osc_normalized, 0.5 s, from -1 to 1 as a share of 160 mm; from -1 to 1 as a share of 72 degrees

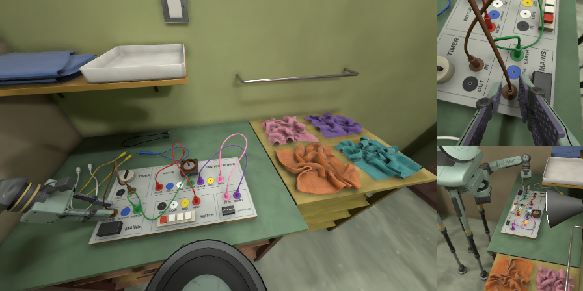R 487 293 66, 9 -55 -83, -99 -17 0, 26. Base. Camera 237 -15 509, 72 -13 -69, -18 -98 0

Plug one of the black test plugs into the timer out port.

[0.171, 0.387, 0.419, -0.050, -0.014, 0.070, 0.57, 0.000, 0.000, 0.000]
